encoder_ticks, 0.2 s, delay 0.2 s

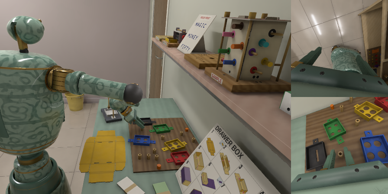R joints 83 80 -112 125 57 -105 -18, 381 -501 847, 29 -64 -71, -91 -41 0, 27. L joints 7 -3 -9 111 51 -141 63, 371 178 725, 0 0 -100, 0 -100 0, 110. Torso joints 298. Base. Camera -586 -897 1482, 85 34 -40, 38 -92 4
2987,2964,771,3470,2701,851,1846,27,2126,2011,1942,3312,2631,440,2764,110,298,0,0,2048

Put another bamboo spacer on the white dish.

2975,2940,745,3443,2673,876,1864,27,2125,2012,1942,3312,2630,441,2763,110,298,0,0,2048
